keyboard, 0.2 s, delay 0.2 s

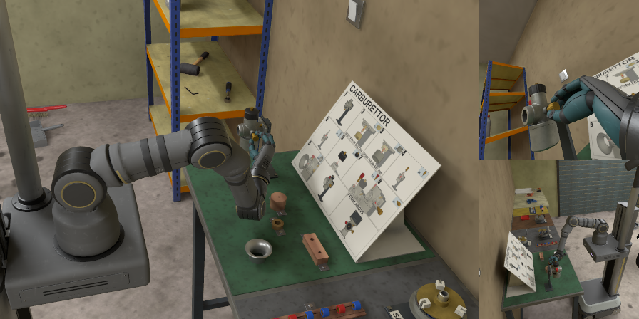R 92 745 1196, -29 0 96, 70 -68 21, 14, tips 13 25 105, 20 52 106, 5 52 106. Base. Camera 903, 4 56 82, 100 -6 0

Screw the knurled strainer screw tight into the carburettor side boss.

> k7 j23 x14 thumb 1 12 -4 index -1 1 -1 middle 0 -3 -1
